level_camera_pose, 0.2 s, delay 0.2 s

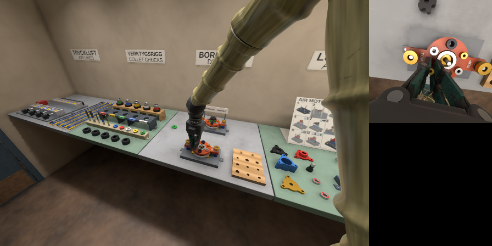R 55 448 529, 1 100 1, 89 0 -47, 9. Base. Head -2 31. Camera 536, 0 51 86, 100 0 0
R514612382501600501589500453009 B500500500 E500500

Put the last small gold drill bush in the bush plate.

R514617382502600503589500453000 E501500
